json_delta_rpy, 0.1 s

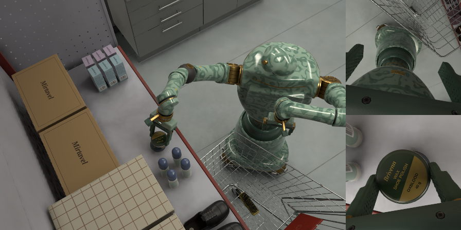R 590 -476 1278, 39 -15 -91, -36 -93 0, 71. L 361 24 1111, 0 0 -100, 0 -100 0, 110. Camera 1187 -157 2608, -47 -19 -86, -24 97 -8

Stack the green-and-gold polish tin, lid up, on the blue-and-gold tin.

{"right": {"position": {"x": 0.0, "y": -3.1, "z": -9.5}, "rotation": {"roll": -0.2, "pitch": -0.2, "yaw": -2.4}, "grip": 0.56}}
